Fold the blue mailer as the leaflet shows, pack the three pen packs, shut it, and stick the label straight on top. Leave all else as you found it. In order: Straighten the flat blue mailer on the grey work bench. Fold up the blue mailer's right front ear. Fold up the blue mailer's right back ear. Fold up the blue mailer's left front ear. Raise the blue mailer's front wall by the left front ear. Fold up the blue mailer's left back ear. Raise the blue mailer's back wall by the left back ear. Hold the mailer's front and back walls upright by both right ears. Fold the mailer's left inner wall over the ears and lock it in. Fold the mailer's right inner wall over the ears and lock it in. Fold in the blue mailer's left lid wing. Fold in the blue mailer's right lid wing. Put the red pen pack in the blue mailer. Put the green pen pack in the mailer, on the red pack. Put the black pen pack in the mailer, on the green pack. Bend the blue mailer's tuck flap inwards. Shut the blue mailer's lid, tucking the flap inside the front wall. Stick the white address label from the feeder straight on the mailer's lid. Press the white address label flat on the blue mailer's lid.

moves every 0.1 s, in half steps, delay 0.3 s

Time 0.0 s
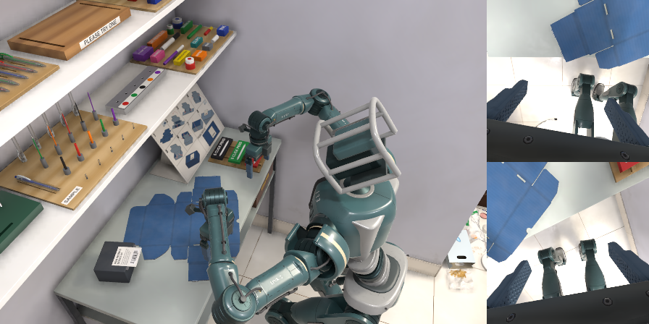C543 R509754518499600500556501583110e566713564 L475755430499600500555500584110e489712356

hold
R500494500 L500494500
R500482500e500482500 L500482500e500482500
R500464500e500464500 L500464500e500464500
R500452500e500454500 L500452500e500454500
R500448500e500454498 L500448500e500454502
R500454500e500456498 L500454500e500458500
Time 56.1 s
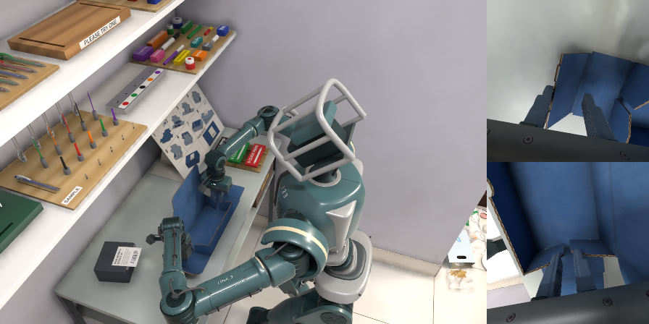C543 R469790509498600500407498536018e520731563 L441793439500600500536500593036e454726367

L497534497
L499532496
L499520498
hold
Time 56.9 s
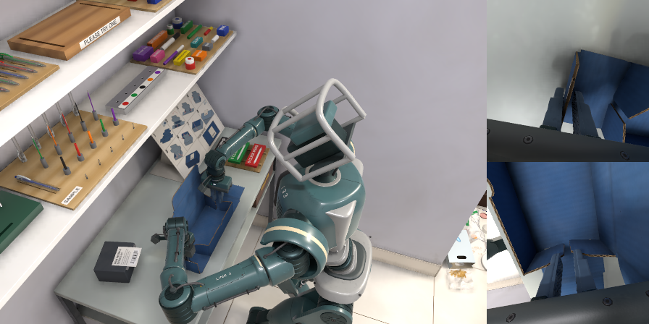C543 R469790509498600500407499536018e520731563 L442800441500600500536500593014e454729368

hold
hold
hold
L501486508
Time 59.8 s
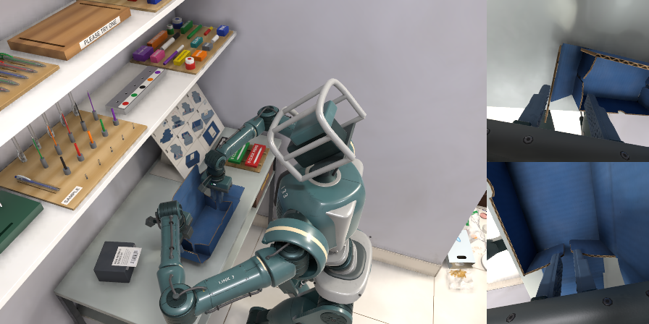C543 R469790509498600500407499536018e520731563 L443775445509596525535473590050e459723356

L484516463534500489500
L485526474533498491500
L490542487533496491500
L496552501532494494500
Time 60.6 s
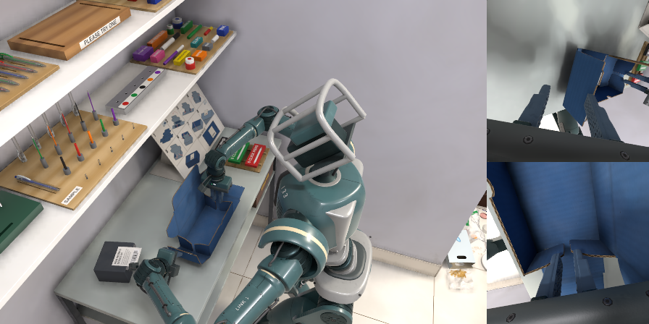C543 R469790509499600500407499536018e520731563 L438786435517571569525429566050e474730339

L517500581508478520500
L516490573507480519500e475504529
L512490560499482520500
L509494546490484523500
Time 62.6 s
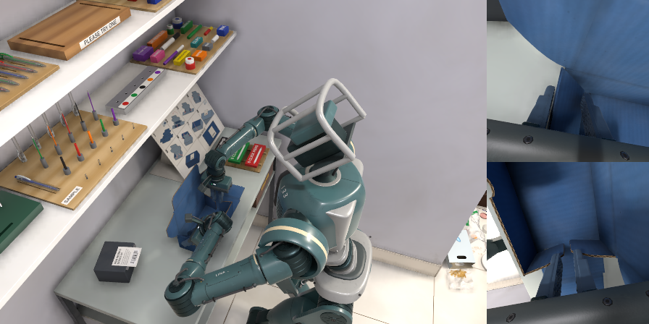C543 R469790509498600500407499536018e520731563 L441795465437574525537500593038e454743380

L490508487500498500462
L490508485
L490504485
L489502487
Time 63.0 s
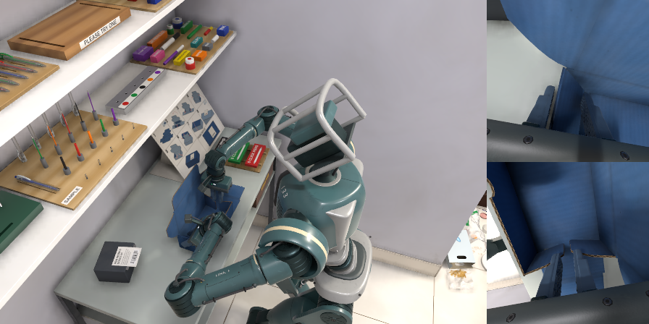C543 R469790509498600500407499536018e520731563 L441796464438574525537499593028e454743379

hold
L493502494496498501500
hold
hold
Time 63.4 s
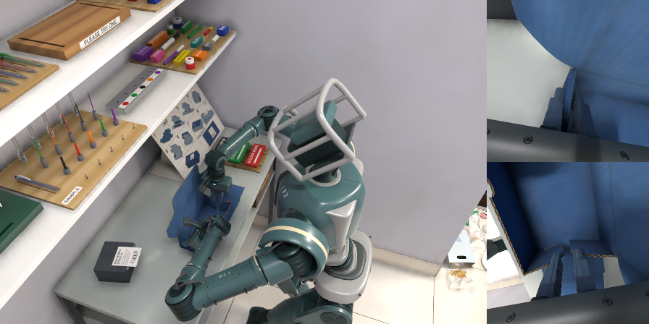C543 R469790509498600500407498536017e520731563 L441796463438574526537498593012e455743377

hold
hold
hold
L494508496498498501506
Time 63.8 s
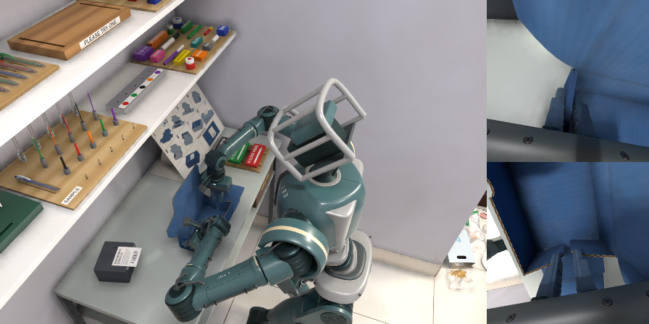C543 R469790509498600500407499536017e520731563 L441796463438574526537499593010e455743377

L495518498
L495526498e500506506
L494534496
L495536498
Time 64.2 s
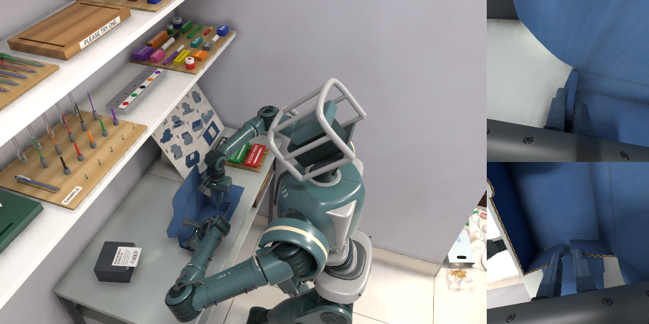C543 R469790509498600500407498536017e520731563 L440796463438574526537499593010e455743377

L497538497
L497544497497498499500
L495548498
L495544498
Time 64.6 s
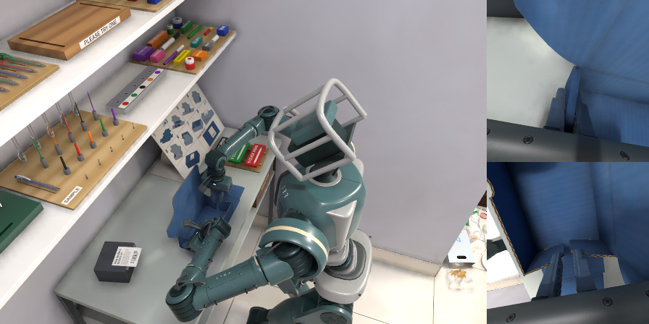C543 R469790509498600500407498536017e520731563 L440799463438574525537499593009e455744377

hold
hold
hold
hold
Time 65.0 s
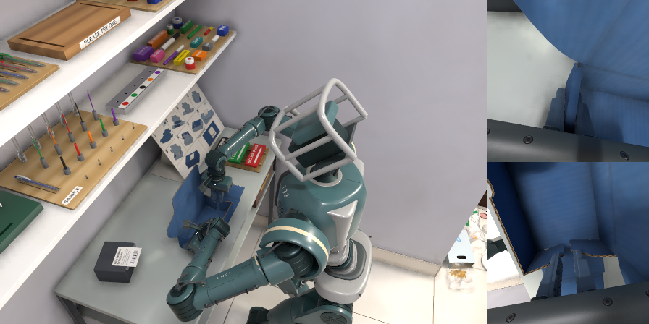C543 R469790509498600500407498536018e520731563 L440800463439576524537500593010e455744378

hold
R505490509498522494523 L493536498500498506510
R504460516498544494500 L493532498498498507508
R503460525499562496500 L492526497497498508500
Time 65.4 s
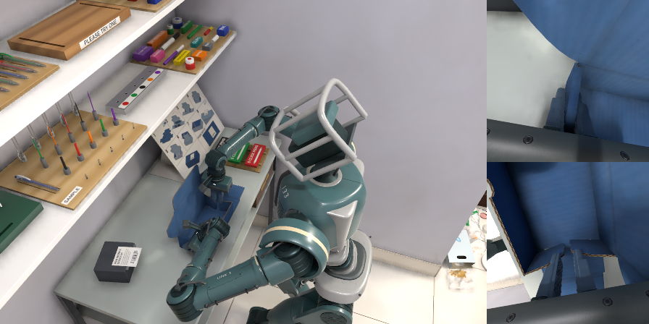C543 R469790509498600500407498536017e520731563 L440800463439576524537500593009e455744378

R509480533499570496500 L493520498497498510500
R513496538497572497500
R513498538497572499500e535492523
R513500538497572499500
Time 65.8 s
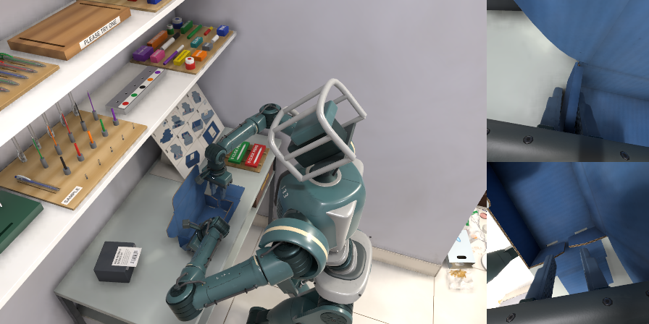C543 R470784513500600499425501566040e524729566 L441800462440577522537502593017e455744378

R513500538497572497500
R511502539497574497500
R512504541497574497500
R514512548497572499500
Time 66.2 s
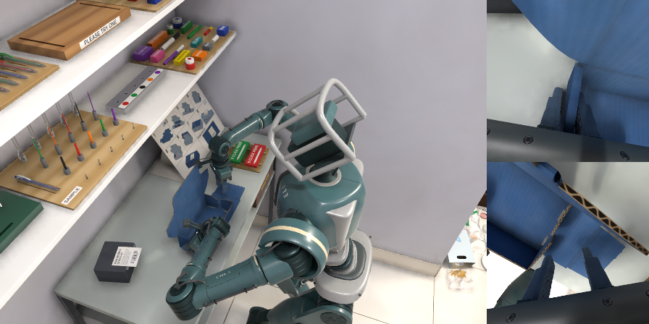C543 R474783521499600497469503595040e532728570 L440800462439576522537502593017e455744378

R520522557496566500500
R523546564494542500500
R522560567494518500500
R515544544
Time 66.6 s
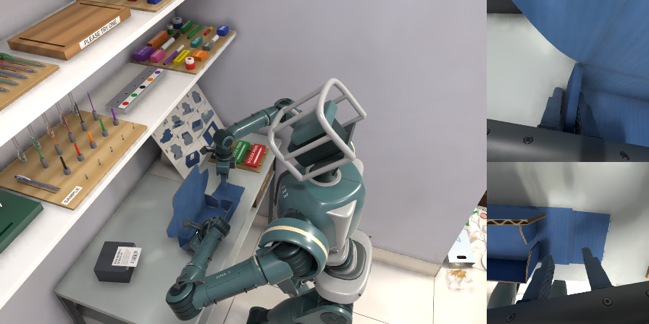C543 R477785531498600495523505597040e542730575 L440800462439576522537502593017e455744378

R504516516
R498504501
R498502501500500500500
R498508501
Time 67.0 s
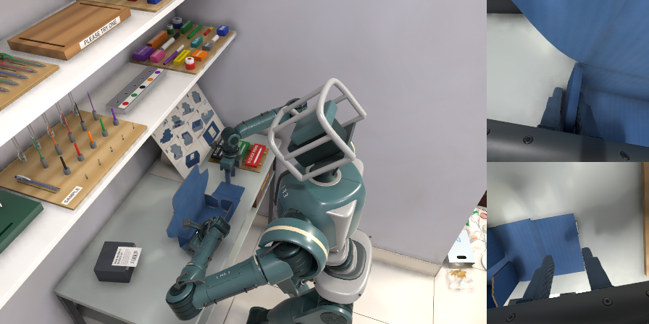C543 R482793541497600492536509593040e550732577 L440800462439576522537502593017e455744378

R502540499e499508498
R503570497e499518496
R503560497500502500500e499518496
R499534498e497510497
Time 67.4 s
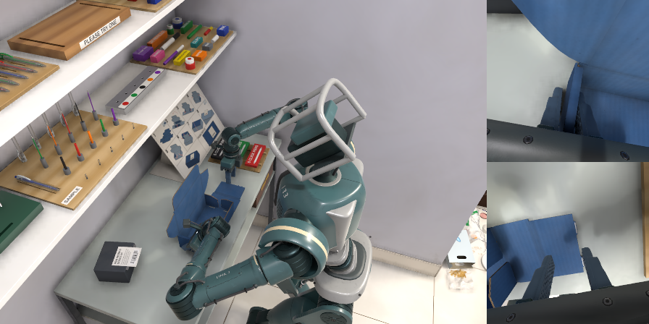C543 R481795542496600492536509593040e550732577 L440800462439576522537502593017e455744378

hold
R498510501
hold
hold
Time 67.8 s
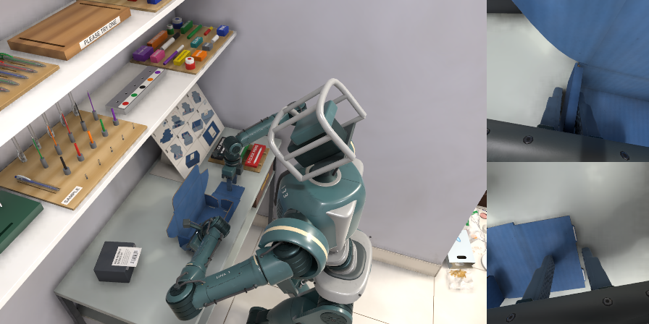C543 R482804541496600492537508593041e549735576 L440800462439576522537502593017e455744379

R495506493
R493504488
R492496486
R494488490
R495476493
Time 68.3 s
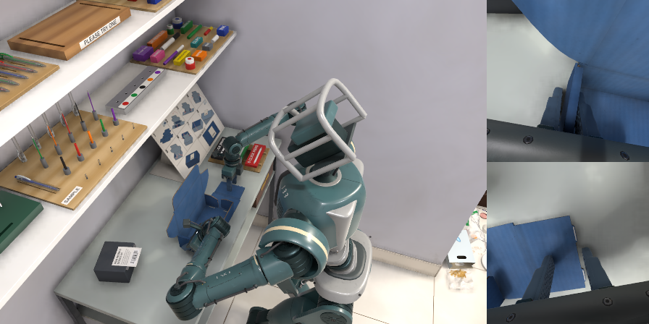C543 R482804541497600493537507592041e549735576 L440800462439576522537503593017e455744378

R494470490
R492466486
R490466480
R488468475
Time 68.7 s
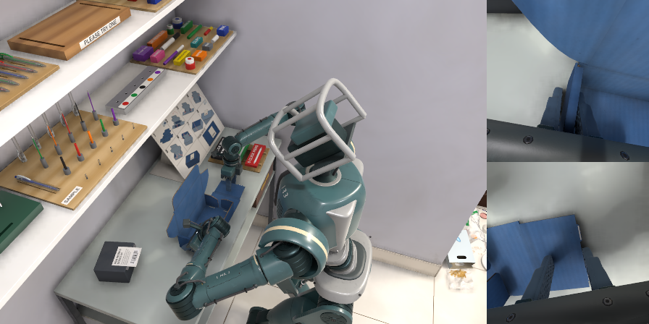C543 R482800539497600493537508592042e548734576 L440800462439576522537503593017e455744378

R487470471
R484474465
R483478462
R484486459
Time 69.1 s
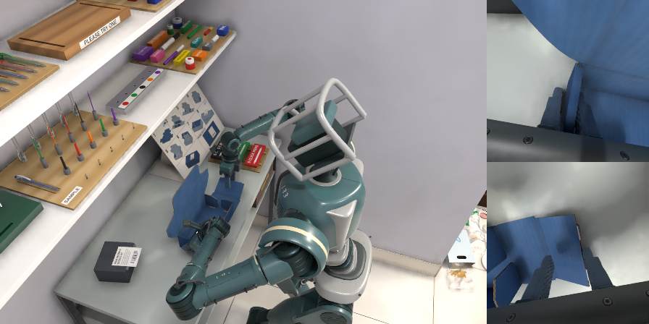C543 R480794536497600493537507592042e546732576 L440800462439576522537503593017e455744378

R484492459
R483500457499498498500
R483506457503498497500
R483516457509500495500
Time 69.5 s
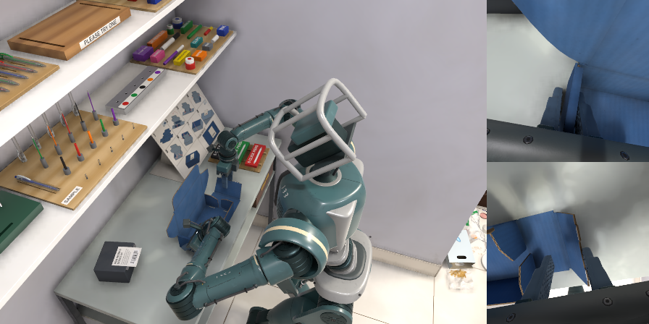C543 R477788528496600493537507592041e540731574 L440800462439576522537503593017e455744378

R486518465509500495510
R501504504505500496500e490492495
R518488547502500499500
R528492573500500500500
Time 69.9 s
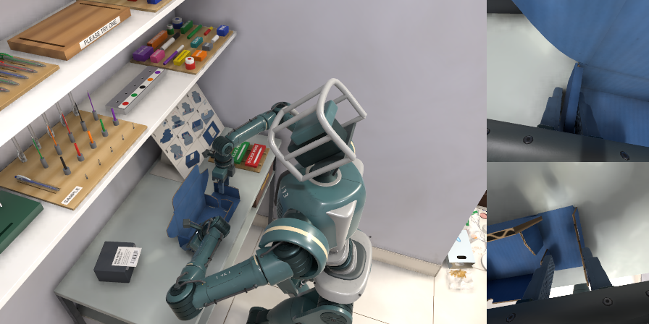C543 R474788521499600498537502593040e530732569 L440800462439576522537502593017e455744379

R525504576
R521536558
R510554532500500500494
R494534490
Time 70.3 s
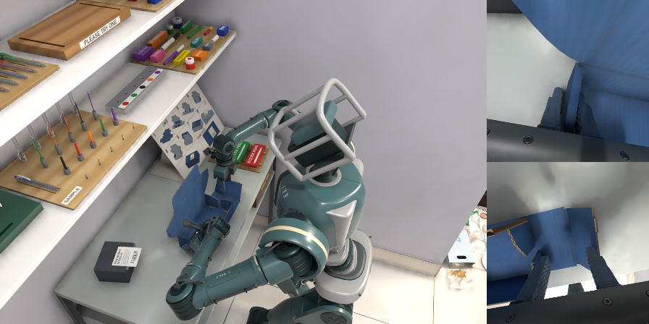C543 R479787532500600500537500593051e540730574 L440800462439576522537502593017e455744378

R481502456500500500491
R479490452
R485502467499500498478
R493516488
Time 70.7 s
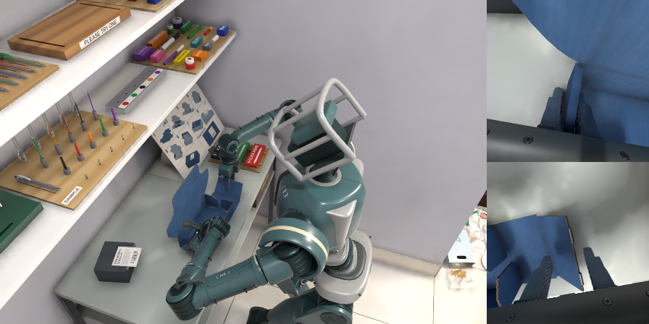C543 R479794534500600500537500593041e540733573 L440800462439576522537503593017e455744378

R497530499e497506497
R500534504e502506499
R500532504e504508500
R500520504
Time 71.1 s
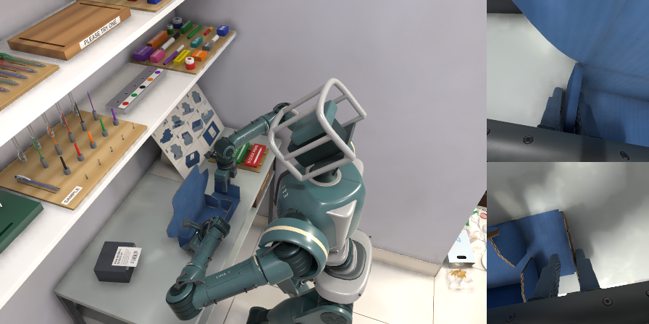C543 R477796528500600500537500593015e536734572 L440800462439576522537503593017e455744378

R499508503
hold
R497502499500500500485
hold
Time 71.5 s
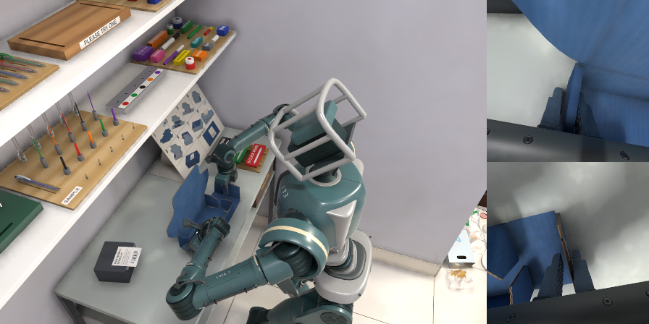C543 R477800529500600500537500593015e537735572 L440800462439576522537502593017e455744378

hold
hold
hold
hold
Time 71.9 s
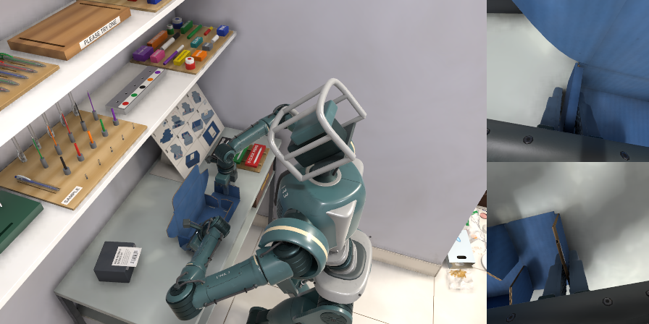C543 R477800529500600500537500593003e537735572 L440800462439576522537503593017e455744378

R496488495
R495474493
R493466488
R492464484
R489462477
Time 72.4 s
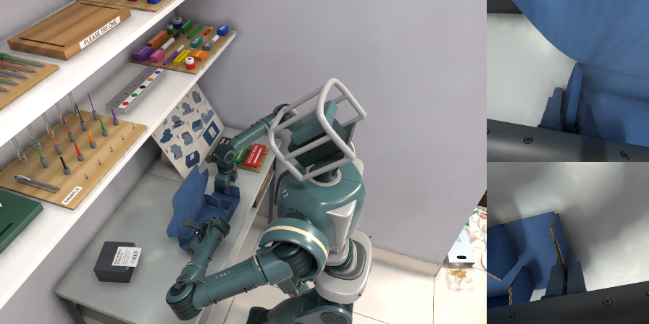C543 R477798529500600501537499593002e536734572 L440800462439576522537503593017e455744378

R487464471
R484468465
R483472462
R484480459
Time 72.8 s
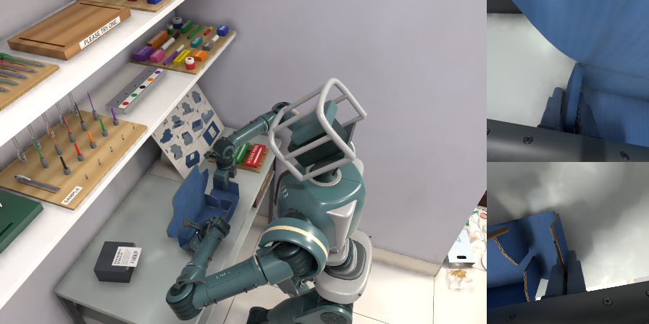C543 R476790526500600501537499593002e533731571 L440800462439576522537503593017e455744378

R483486457
R483494457
R485500461496500501514
R491506476
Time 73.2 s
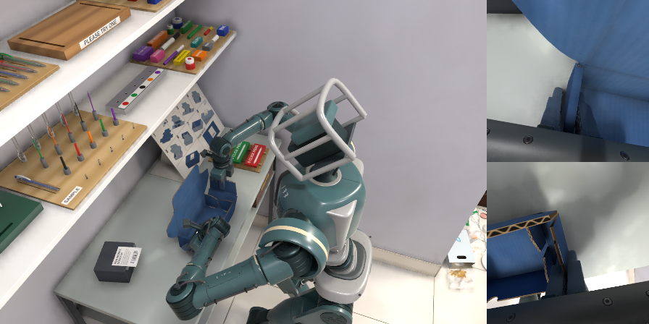C543 R474783519500600501537499593002e527730568 L440800462439576522537503593017e455744378

hold
hold
R497502499
R498496501
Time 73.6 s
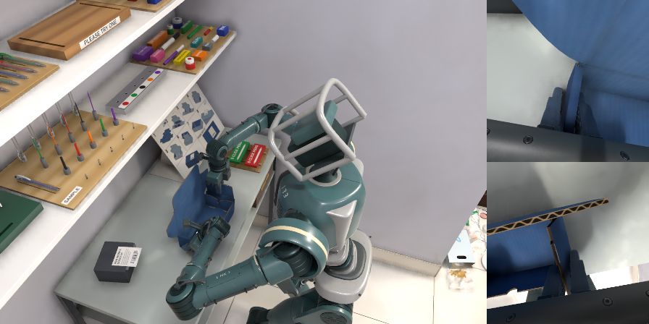C543 R471782513500600500537500593017e524730565 L440800462439576522537503593017e455744378

R500488504498498501533
R506474526487500505500e541486529
R514466546474500510500e578488547
R518468557466500513500e599494550
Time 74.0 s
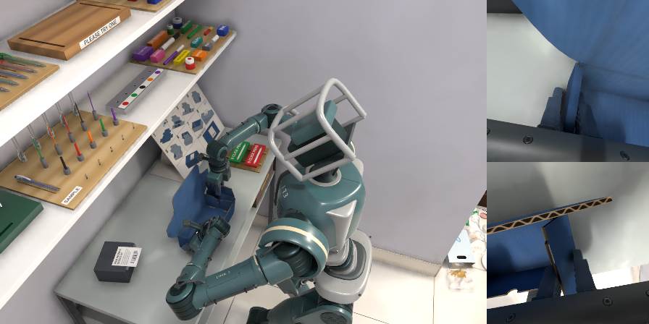C543 R472781514499600500537501593021e524730566 L440800462439576522537502593017e455744378

R518480553466500511500
R517492549466500511500
R514502546468500510500
R514506546468500510500
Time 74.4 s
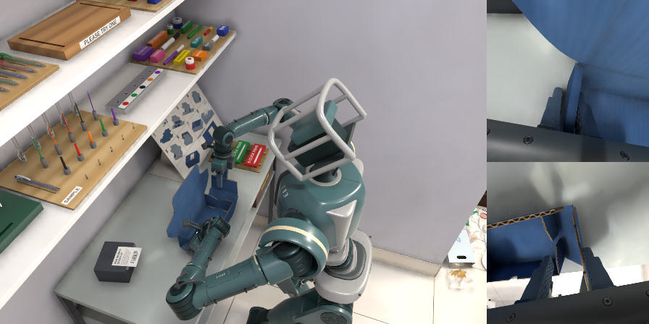C543 R476775524491597478536524590050e543728575 L440800462439576522537502593017e455744378

R515510544468500512500
R513518538467502515500
R508528531469504514500
R501544519470504516500
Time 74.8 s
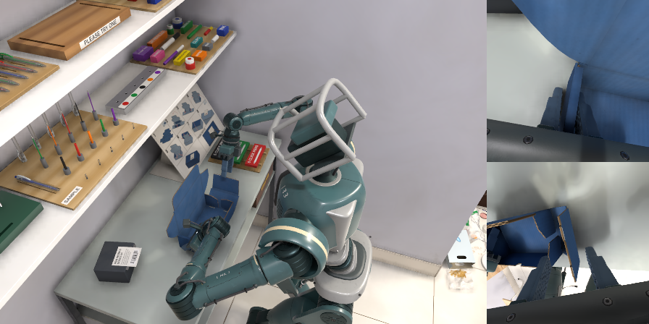C543 R479775532484589458533545583050e560730579 L440800462439576522537502593017e455744378

R494554502473506519500
R478546470488512520500
R462532442501518519500
R453518424507520519500e478510498
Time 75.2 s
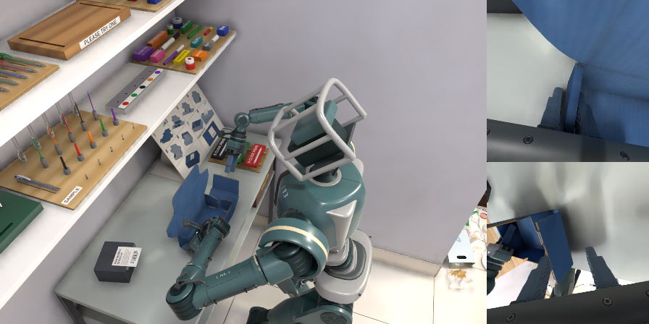C543 R480783537470572438527569567050e569733578 L440800462439576522537502593017e455744378

R454512421507522519500
R456498425507522519500
R462488429507520519500
R469490441517518515500
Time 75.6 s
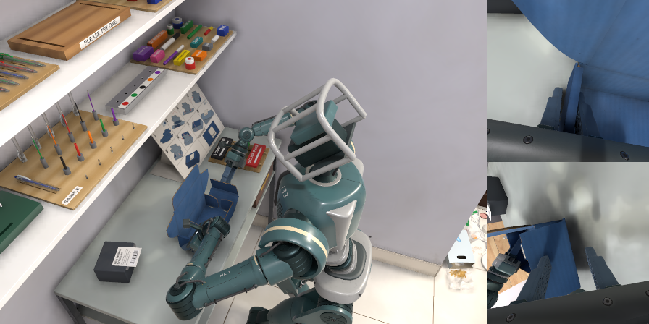C543 R473788525454569444526571566050e566736578 L440800462439576522537503593017e455744378

R478496461527516509500
R484502481534514506500
R487506494536512503497
R489508500537510501500
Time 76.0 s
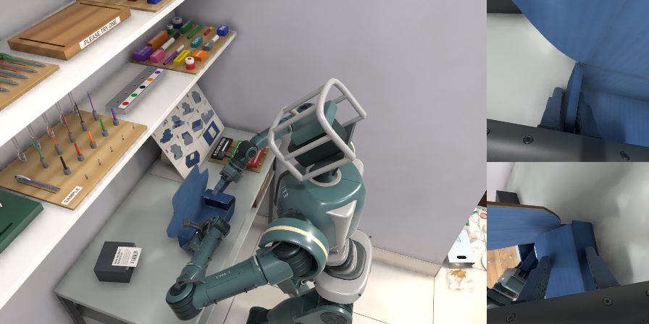C543 R466786511439567459527567569050e558740576 L440800462439576522537503593017e455744378

R490510502539508500500
R492512501539506500500
R492514501539506500496
R493516503538506498500
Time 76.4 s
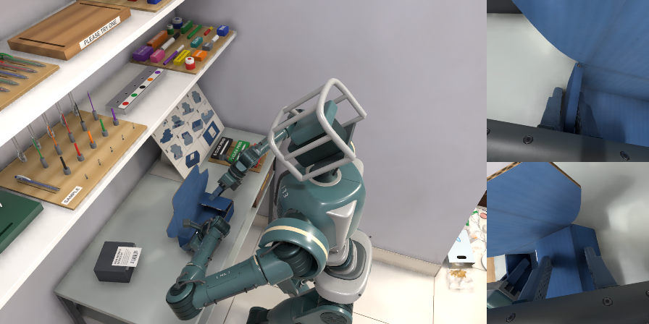C543 R464787509435574483532547582048e549745573 L440800462439576522537503593017e455744378

R493520503538504498494e446512472
R490530506539502496500
R486540508536500493500
R488534507525500492500
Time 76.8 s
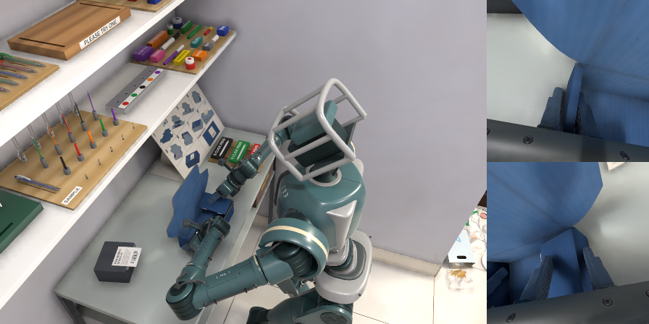C543 R463789510435575511536518591039e538749567 L440800462439576522536503593017e455744379

R493518505
L496522500500500506500
hold
R499504503499500498482
